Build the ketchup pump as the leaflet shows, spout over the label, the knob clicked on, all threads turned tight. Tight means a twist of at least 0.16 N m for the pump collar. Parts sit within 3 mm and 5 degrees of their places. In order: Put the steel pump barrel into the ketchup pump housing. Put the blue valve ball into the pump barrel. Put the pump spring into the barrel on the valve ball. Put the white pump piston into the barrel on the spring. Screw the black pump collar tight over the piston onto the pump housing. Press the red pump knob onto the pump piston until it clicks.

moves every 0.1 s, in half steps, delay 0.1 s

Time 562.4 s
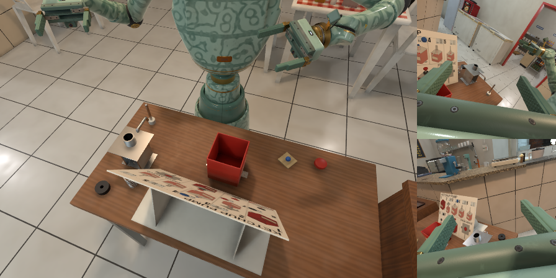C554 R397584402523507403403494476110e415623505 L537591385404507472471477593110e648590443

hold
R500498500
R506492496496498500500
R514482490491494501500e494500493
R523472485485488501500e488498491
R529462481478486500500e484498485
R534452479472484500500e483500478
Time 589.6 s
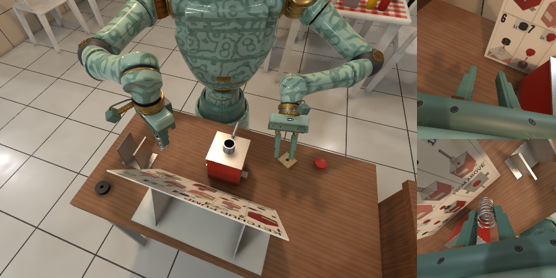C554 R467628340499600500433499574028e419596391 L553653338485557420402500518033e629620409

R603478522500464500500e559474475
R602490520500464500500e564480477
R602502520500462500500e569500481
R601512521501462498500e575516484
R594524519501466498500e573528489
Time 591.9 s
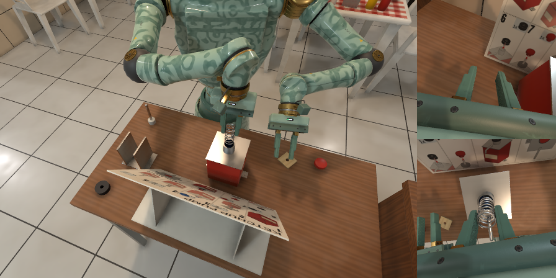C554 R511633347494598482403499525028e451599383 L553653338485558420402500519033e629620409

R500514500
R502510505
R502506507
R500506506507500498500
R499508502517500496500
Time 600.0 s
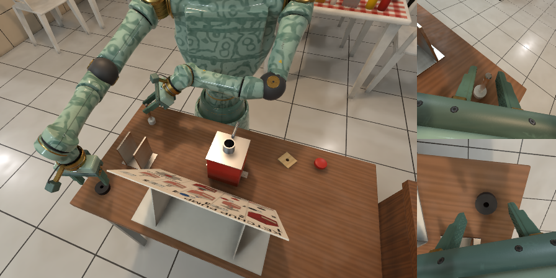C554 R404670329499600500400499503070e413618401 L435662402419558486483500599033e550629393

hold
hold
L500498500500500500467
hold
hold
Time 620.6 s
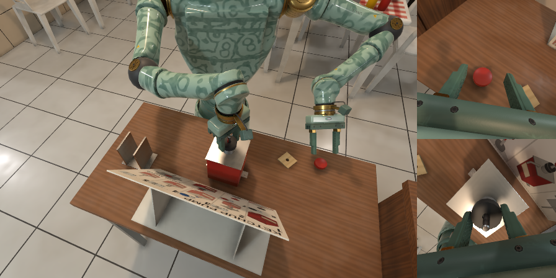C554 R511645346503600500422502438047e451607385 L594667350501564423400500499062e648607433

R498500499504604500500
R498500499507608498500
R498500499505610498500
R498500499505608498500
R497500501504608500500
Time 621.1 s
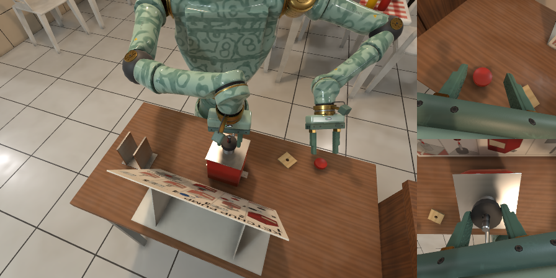C554 R511645345502600500403502525047e449600383 L594667350501564423400500499062e648607433

R497500501504608500500
R497502501506610500500
R497502501506608500500
R497502503506606500500
R497502503508608501500
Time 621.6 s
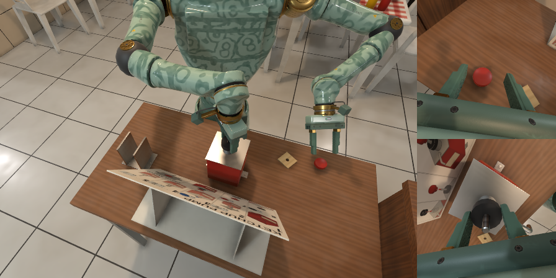C554 R511645345503600500470501595047e448593383 L594667350501564423400500499062e648607433

R497502503508610501500
R499500504506608500500
R498502506508608501500
R498502506509608499504
R500502506507606498500
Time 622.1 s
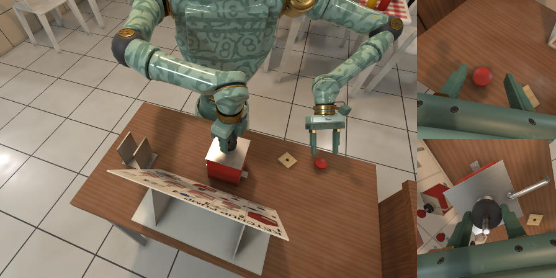C554 R511645345502600499565499576047e448585383 L594667350501564423400500499062e648607433

R500502506507606498500
R500502506508608497500
R499502504508608497500
R499502504507608498500
R499502504504608500500
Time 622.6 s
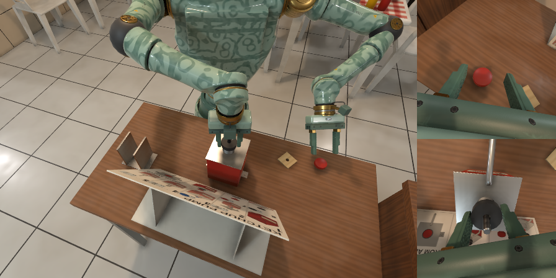C554 R511645345502600501599498485047e450577383 L594667350501564423400500499062e648607433

R499502504504608500500
R500504506506608500500
R498504506506608500500
R498504506506598502500
R498504506506562502500
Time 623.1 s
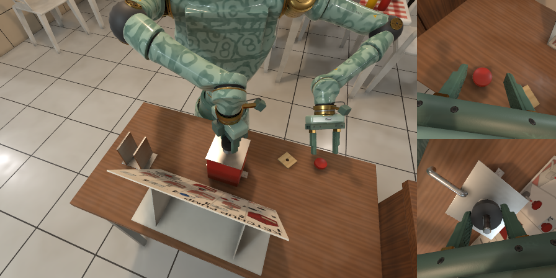C554 R511645345504600500540498408047e452569385 L594667350501564423400500499062e648607433

hold
hold
hold
R498502506502500501510
hold
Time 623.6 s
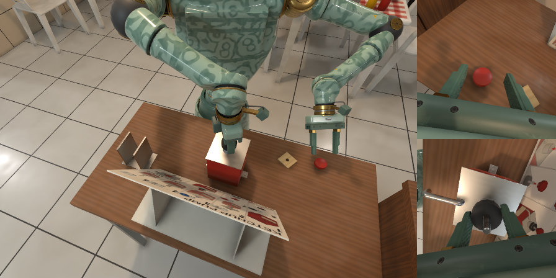C554 R511645345503600500513499401047e454567385 L594667350501564423400500499062e648607433

hold
R499500502
R500500500500478500500
R502498501498436499500
R500498500496406499500
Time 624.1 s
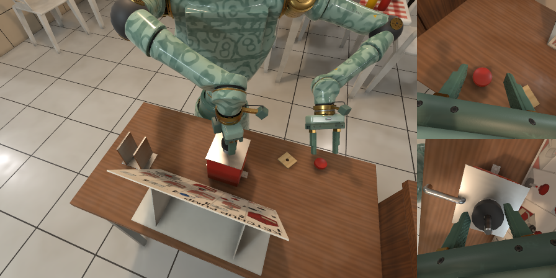C554 R511646345503600501526500404057e453568385 L594667350501564423400500499062e648607433

R498498499494396500500
R500498500496396500500
R500498500496398499500
R500498500496398499500e490522498
R500498500496398500500
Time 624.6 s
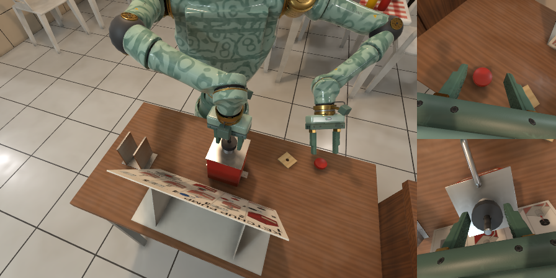C554 R511645345503600501595497468057e450576383 L594667350501564423400500499062e648607433

R500498500496398500500
R499500502496396499500
R498498499494396498500
R498498499494396500500
R499498502496398500500
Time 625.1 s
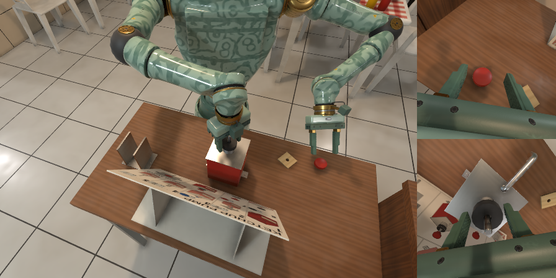C554 R511645345503600501580497560057e448584383 L594667350501564423400500499062e648607433

R502498501496398500500
R500500500496398500500
R500500500496396500500
R500498500496398500500
R500498500494398500500
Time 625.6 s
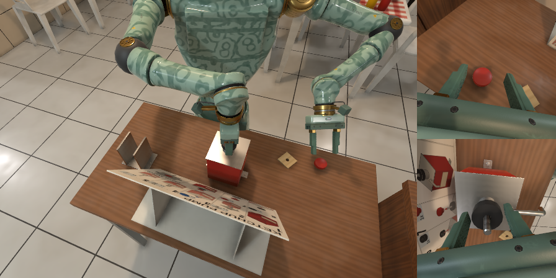C554 R511645345502600502494499600057e448591383 L594667350501564423400500499062e648607433

R499498502494398500500
R497498501496398500500
R500498500496398500500
R500500500496398500500
R498498499496398500500
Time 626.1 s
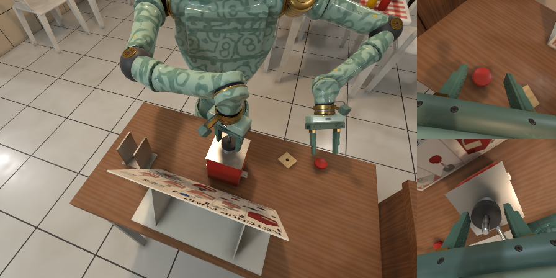C554 R511645345502600501414501550057e449598383 L594667350501564423400500499062e648607433

R498498499496398500500
R500498500494396500500
R501500503494398498500
R499500502496422499500
R500498500497462501500
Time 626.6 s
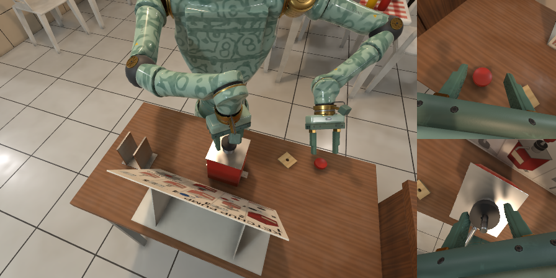C554 R511645345503600500409503458057e450605384 L594667350501564423400500499062e648607433

R500498500499490502500
hold
R499500502500502500485
hold
hold
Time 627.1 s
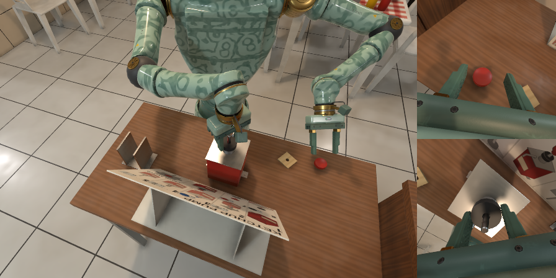C554 R511645345503600500414502450047e451606384 L594667350501564423400500499062e648607433

R496498499500500500500
R496500499500524500493
R498500499502566501500
R498500499504596500500
R498500499506606500500
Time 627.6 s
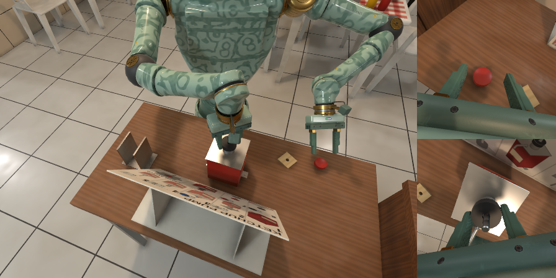C554 R511645345502600500402502480047e450604384 L594667350501564423400500499062e648607433

R497500501504606500500
R497500501504606500500
R497500501504608500500e494480498
R497500501506606500500
R497500501506604500500
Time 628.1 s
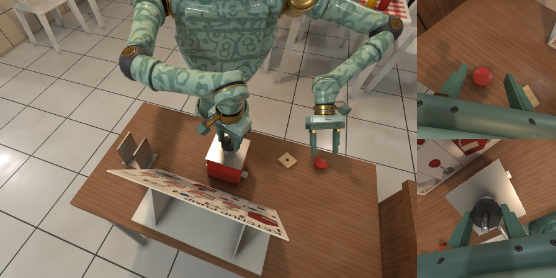C554 R511645345502600500430502571047e448597383 L594667350501564423400500499062e648607433

R497500501506606500500
R497502503506606500500
R499502504506606500500
R499502504508606501500
R499502504508606501500
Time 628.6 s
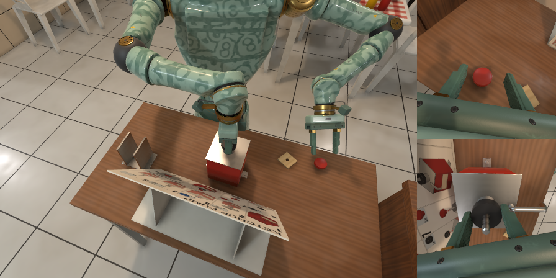C554 R511645345503600500521500598047e447590383 L594667350501564423400500499062e648607433

R499502504508606501500
R500500504508606501500
R500500504507606498500
R500502504507606498500
R500502504507604498500
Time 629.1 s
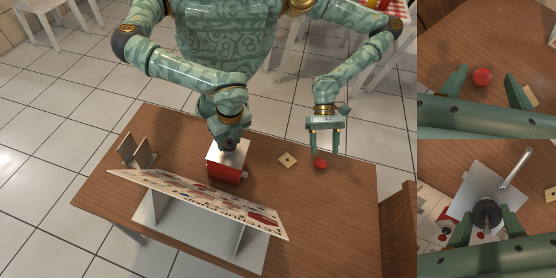C554 R511645345502600500594498534047e449583383 L594667350501564423400500499062e648607433

R500502504507604498500
R500502506505606498500
R500502506504606500500
R500502506506604500500
R500502504506602500500
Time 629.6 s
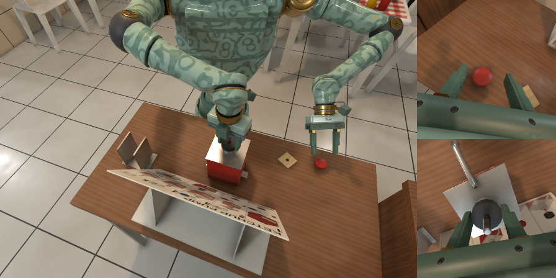C554 R511645345503600500580498440047e450575384 L594667350501564423400500499062e648607433

R499504504506606502500e519466507
R499504504506606502500
R498504506506582502500
R494504504504540501500
hold
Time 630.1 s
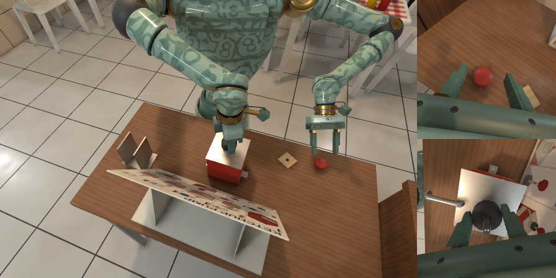C554 R511645345503600500508500400048e454567385 L594668350501564423400500499062e648607433

hold
hold
R496502505501502503510
hold
R499500502500500500500
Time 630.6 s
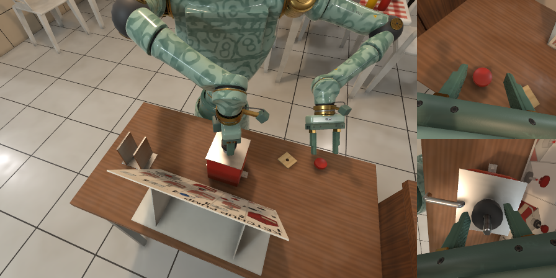C554 R511646345503600501506501400057e454567385 L594667350501564423400500499062e648607433

hold
R500500500498476499500
R499498502496436499500
R499498502496406499500
R500498500496398500500
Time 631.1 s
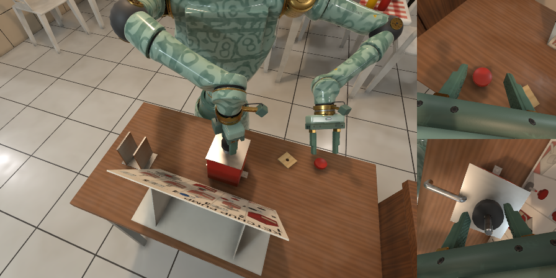C554 R511646345503600501537499407057e453569385 L594667350501564423400500499062e648607433

R500498500496398500500
R500498500496398499500
R498498499496398499500e491526496
R500498500496396500500
R500498500496398500500
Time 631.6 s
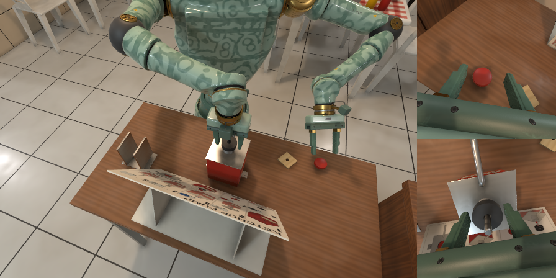C554 R511645345503600501598497480057e449577383 L594667350501564423400500499062e648607433

R500498500496398499500
R498498499496398499500
R497498501494396500500
R499498502494396500500
R502498501496398500500
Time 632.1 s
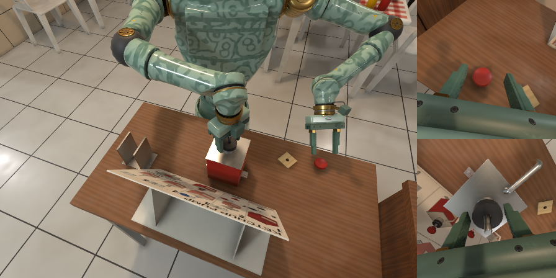C554 R511645345503600501571497570057e448585383 L594667350501564423400500499062e648607433

R500500500496398500500
R500498500496396500500
R500498500496396500500
R500498500496398500500
R500498500496422499500
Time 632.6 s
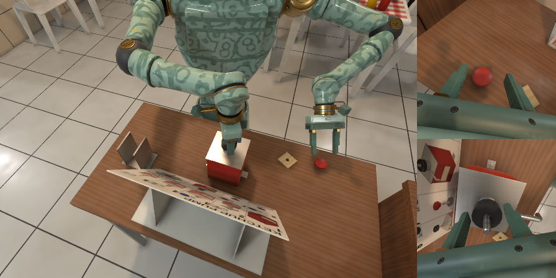C554 R511645345502600501481499598057e448592383 L594667350501564423400500499062e648607433

R499498502498464499500
hold
hold
R500500500500500500485
hold
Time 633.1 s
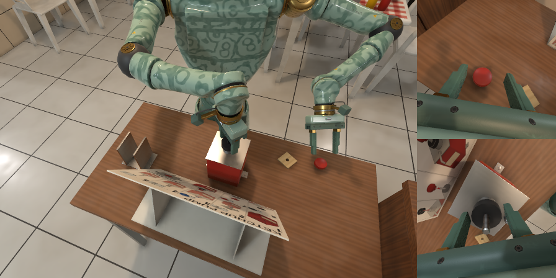C554 R511645345502600501457500590057e448595383 L594667350501564423400500499062e648607433

hold
hold
R499500502500522500493
R499500502502562501500
R499500502504590500500
R499500502504600500500
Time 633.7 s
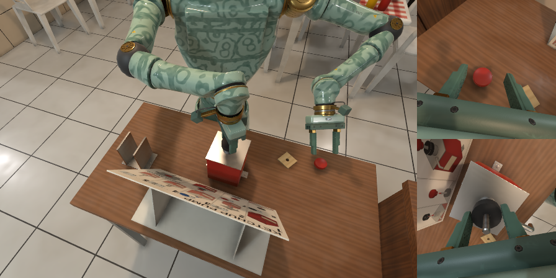C554 R511645345502600501475500597048e448594383 L594668350501564423400500499062e648607433

R499500504504602500500
R499500502504600500500
R499500502506598500500
R501498503506600500500
R502498501506602500500
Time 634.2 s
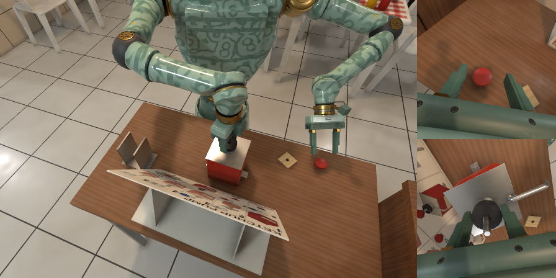C554 R511645345502600501562498578048e448587383 L594667350501564423400500499062e648607433

R500500500504600500500
R500500500504600500500
R499500502504600500500
R498500499504600500500
R497500501504600500500
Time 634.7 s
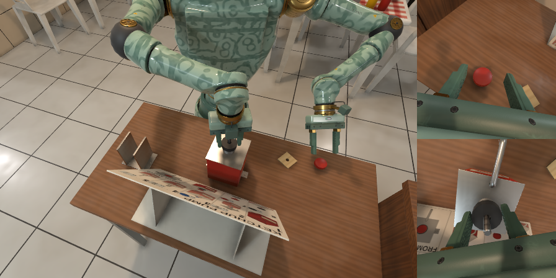C554 R511645345502600501600498497048e449579383 L594667350501564423400500499062e648607433

R497500501504600500500e506464507
R497500501504600500500
R496500500504600501500
R495500502504600501500
R495502502502578501500
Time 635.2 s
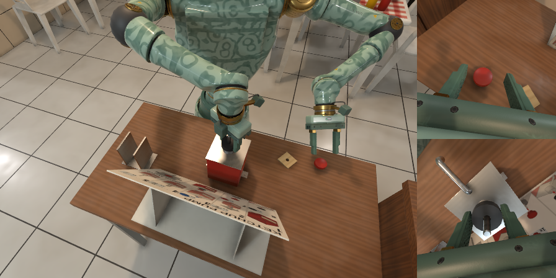C554 R511645345503600501557499418046e452571384 L594668350501564423400500499062e648607433

R494502504502540501500
R496500505
hold
hold
R496500505500500500510
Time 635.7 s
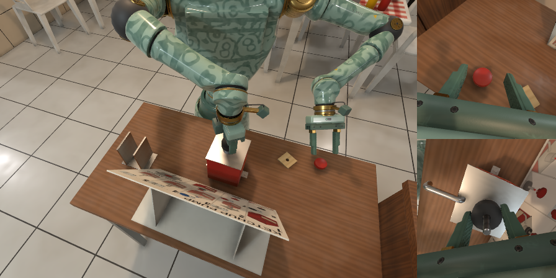C554 R511645345503600500525500403047e453568385 L594668350501564423400500499062e648607433

hold
hold
hold
R501498503500476500500
R499498502498434499500
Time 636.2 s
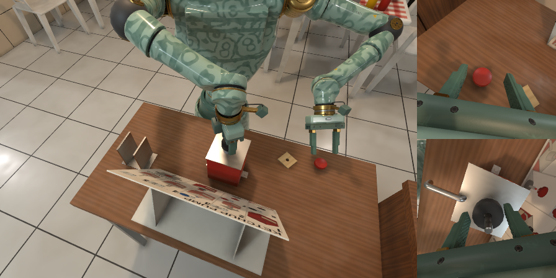C554 R511645345503600501527500404057e453568385 L594667350501564423400500499062e648607433

R500498500496408499500
R500498500496398499500
R500498500496396500500
R500498500494398500500
R500500500494398498500
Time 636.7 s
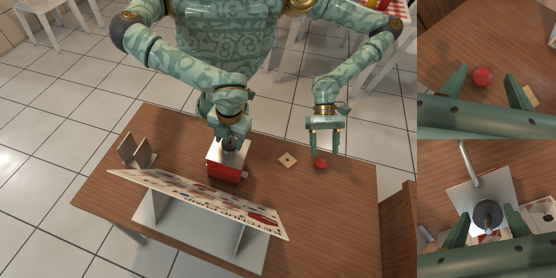C554 R511645345503600501592498460057e450575384 L594667350501564423400500499062e648607433

R500500500496396499500
R498498499496396500500
R499498502496398500500
R499498502496398500500
R500498500496396500500
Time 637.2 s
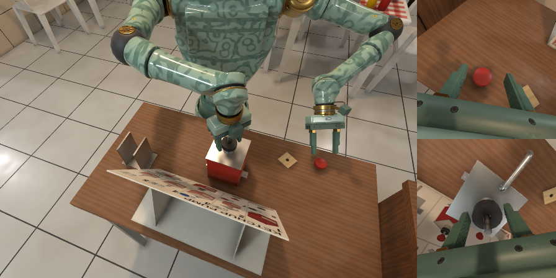C554 R511645345503600501584497554057e448584383 L594667350501564423400500499062e648607433

R500500500494398500500
R500500500496398500500
R498498499496396500500
R500498500496396499500
R499500502496420499500
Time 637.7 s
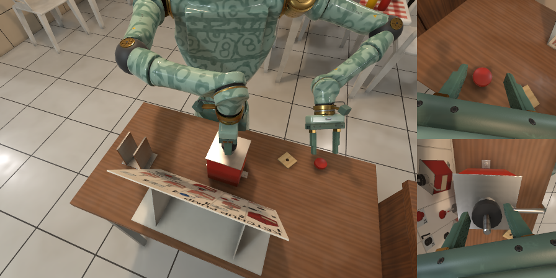C554 R511645345502600501501499600057e448591383 L594667350501564423400500499062e648607433

R499500502497462501500
hold
hold
R500500500500502500485
hold
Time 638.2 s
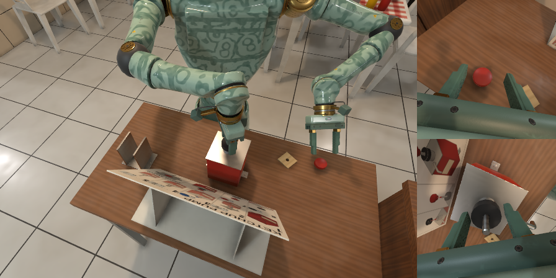C554 R511645345502600501475499597057e448594383 L594667350501564423400500499062e648607433

hold
hold
R499498502501526498500
R501498503503570499493
R499500502504600501500
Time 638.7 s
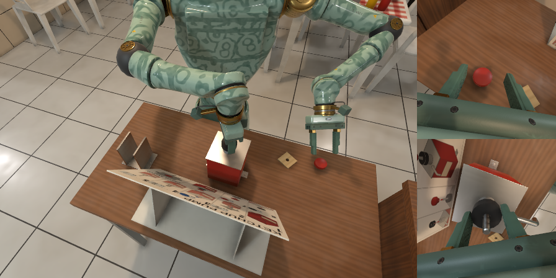C554 R511645345502600501488499599048e448594383 L594668350501564423400500499062e648607433

R499500504504612500500
R499500504504612500500
R499498504506610500500
R499498502507610498500e504462501
R499500502507612498500
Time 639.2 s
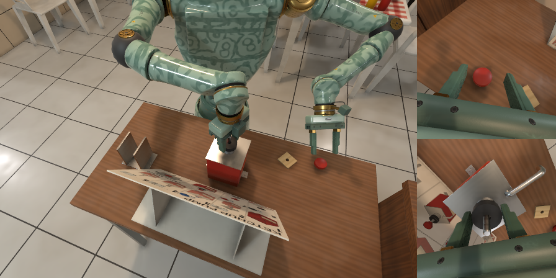C554 R511645345502600500579498562047e448586383 L594667350501564423400500499062e648607433

R500500500506612500500
R500500500506612500490
R498500499504612500500
R497500501504612500500
R497500501506612500500
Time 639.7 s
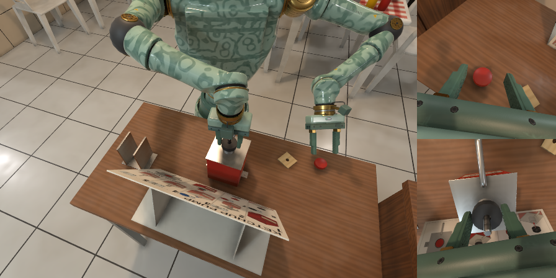C554 R511645345503600501593498464047e450577383 L594667350501564423400500499062e648607433

R496500500504612500500
R494500500504616500500
R495502502504610500500
R496502505504588501500
R496500505502544501500
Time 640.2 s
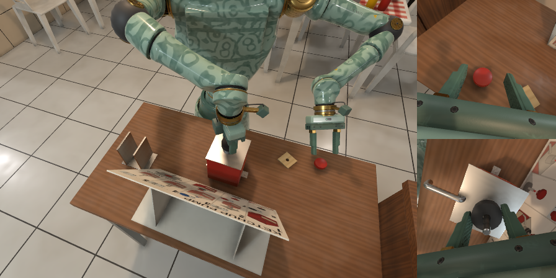C554 R511645345503600501519500402048e453569385 L594668350501564423400500499062e648607433

hold
hold
R497500507502502501513
hold
R499498504500502500500
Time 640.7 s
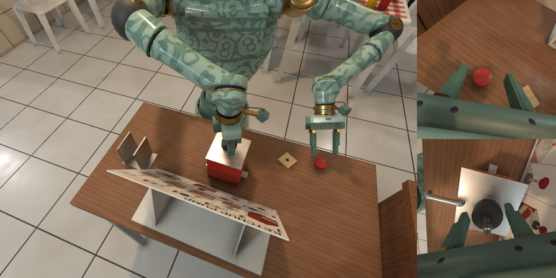C554 R511645345503600501508501400060e453568385 L594667350501564423400500499062e648607433

hold
R500496500 L500502500
R499486502 L500510496
R499472502499498502500 L499520491
R496450500497492501500e498466510 L501534485
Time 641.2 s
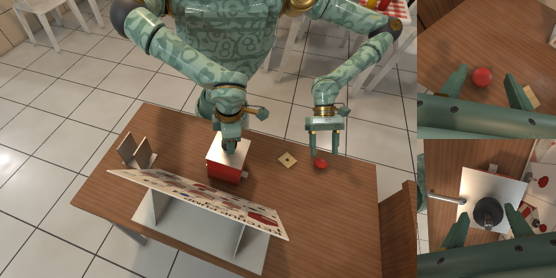C554 R511643345503600501508501400060e453567385 L594669349501564423400500499062e647607433

R489436500495478502500 L504544484
R475444499489446506500 L502542488
R462464498481418510500 L500534494
R456478496479406511500 L499524497
R458486497480404514500 L498516499500500500460
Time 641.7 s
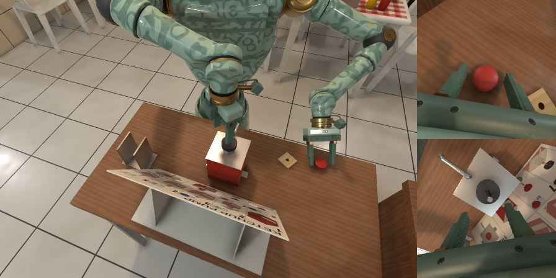C554 R505631345499600491553492415060e447560388 L594680346501564423400500499062e645614430

R458492497481404516500 L500508500500500500460
R458494497480406520500 L502500501500500500460
R458498497480406524500 L500498500500500500490
R458502499481406527500 L500498500500500500490
R458506497480408531500 L500498500500500500490
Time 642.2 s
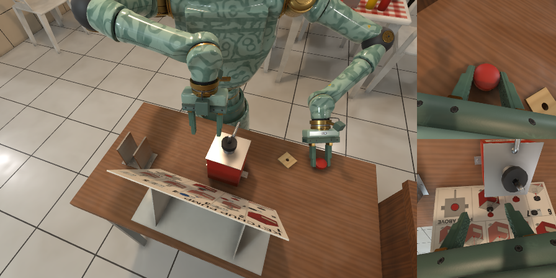C554 R493629344498596472600500492060e431564390 L594681346501564423400500499040e644615430

R458508497479410533500
R460508498478410535500
R460508498479412537500
R458510497481414544500
R458510497480418552500
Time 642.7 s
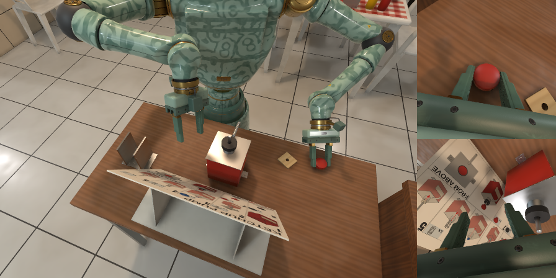C554 R482632343500589454567534566060e416572394 L594681345501564423400500499040e644615430

R458510499479420556500
R460510500479422556500
R460508498479422556500e460514527
R460508498480422559500e458512531
R460508500481426561500e465510530 L499500502
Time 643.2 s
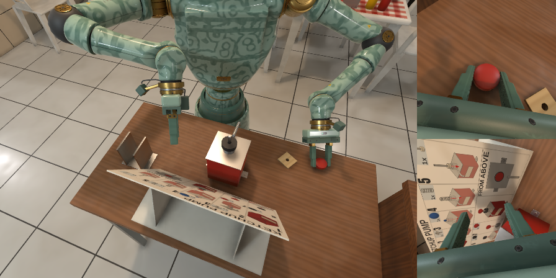C554 R470635342498578437480561576060e406578400 L594681345501564423400500499040e644615430

R460510500481432568500
R458508499480434574500
R458508499480436574500
R461508500480440569500
R466506500482444564500
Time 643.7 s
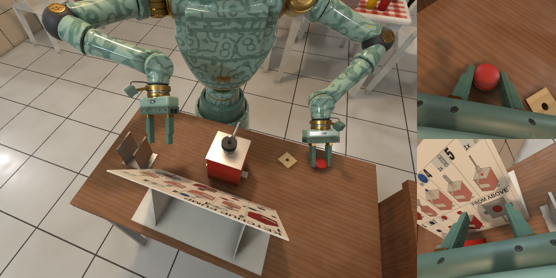C554 R459638342496564424410531530060e397580408 L594681346501564423400500499040e644615430

R475504499487456551500
R483502500492472533500
R491500501494488515500e498494506
Re499496502
R502500501500500500500
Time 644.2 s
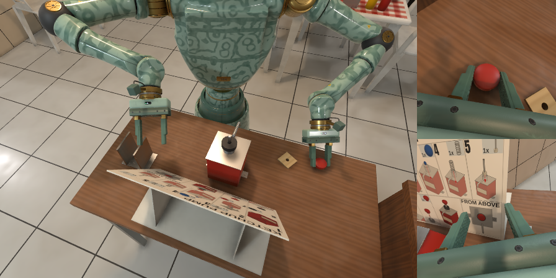C554 R454639342499557418400500501060e392580413 L594681346501564423400500499040e644615430

hold
hold
hold
R499498502 L500486500
L497470501
